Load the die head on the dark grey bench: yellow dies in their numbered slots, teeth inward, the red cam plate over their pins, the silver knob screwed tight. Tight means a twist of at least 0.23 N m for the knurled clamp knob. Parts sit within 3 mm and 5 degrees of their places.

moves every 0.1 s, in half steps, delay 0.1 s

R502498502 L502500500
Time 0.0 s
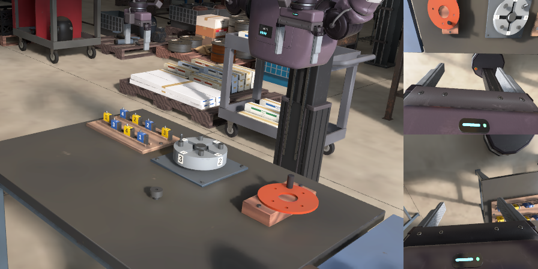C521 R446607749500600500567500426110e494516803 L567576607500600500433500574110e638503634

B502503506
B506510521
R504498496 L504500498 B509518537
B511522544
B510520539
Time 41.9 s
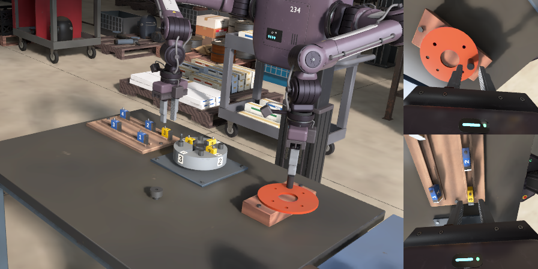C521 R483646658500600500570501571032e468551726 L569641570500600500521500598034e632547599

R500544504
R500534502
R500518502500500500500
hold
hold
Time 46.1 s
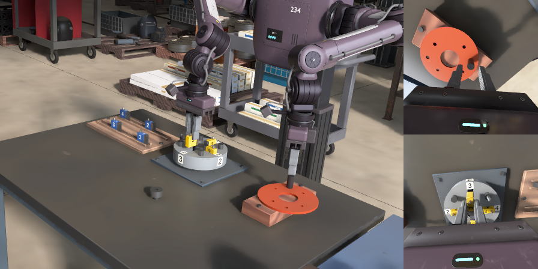C521 R503639610500600500428500569013e502543682 L568641570500600500521500598034e632547599

R500498504
hold
hold
hold
R498498508
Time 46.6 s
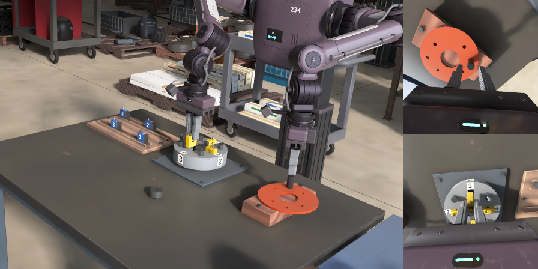C521 R503640610500600500428500569013e503543682 L569642570500600500521500598034e632547599

hold
hold
hold
R500506504 L500514504
R500514504 L500532504
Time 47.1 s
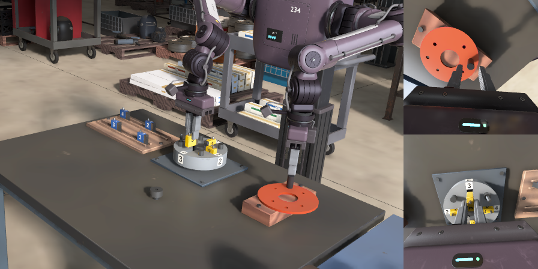C521 R502640610500600500428500569013e502543682 L568643570500600500521500598034e632547598

R500516504 L500538502
R500514504 L500536502
R500514504 L500528504
R500514506 L500520504498500500500
R500514506 L500510504
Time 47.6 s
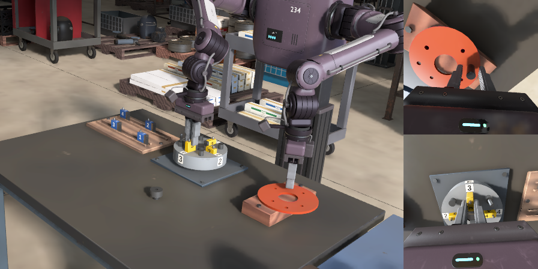C521 R502645610500600500428500569013e502546681 L568652570500600500521500598034e630551598

R500516506e502526494
R500512506
R500508506
hold
hold
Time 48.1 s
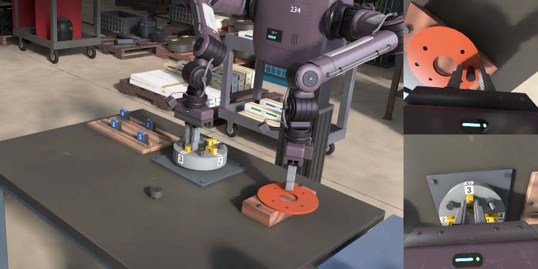C521 R502648610500600500428500569013e502549681 L569653570500600500521500598034e630552598

hold
R500498504500500500519 L500496504500500500466
hold
hold
hold
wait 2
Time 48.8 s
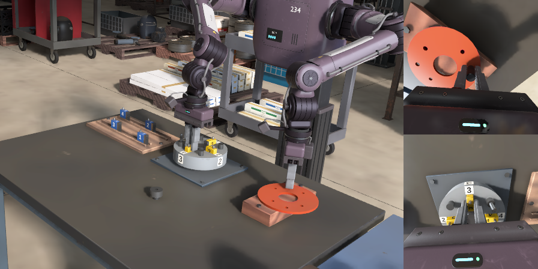C521 R502648610500600500428500569013e502549681 L568653570500600500521500598016e630552598

hold
hold
R500480506 L500484504500506500500
R498448508 L500454504500514500500
R482436524 L486428514498524500500e494466504
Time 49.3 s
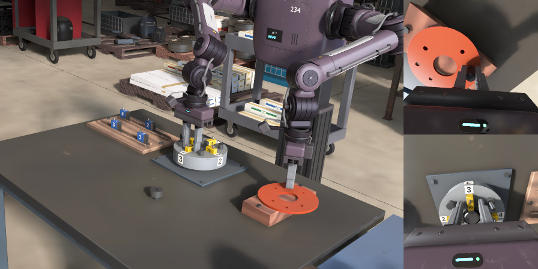C521 R502645610500600500428500569032e501546682 L569651570501600501524499597016e631550598

R458446552 L466418536496538502500e484456506
R441462572 L448432556496546502500
R433476579 L437454568498548500500
R433484577 L431474573498548500500
R435486575 L431484573498546502500
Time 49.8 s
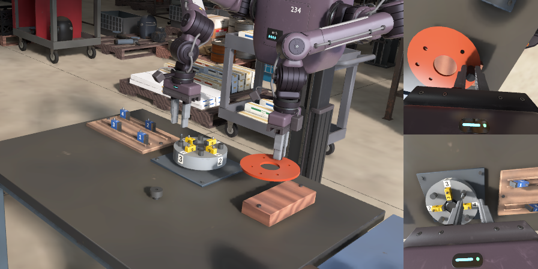C521 R489634626500600500428500569032e485536699 L556635583501600501560499580016e623541599

R437484574 L431488575498546502500e434488509
R437484578 L431490577498546502500e430488513
R433486579 L431488577498546502500e428490517
R433486579 L431488577498546502500e428492521
R435488577e470508562 L433492571498548502500e428490527
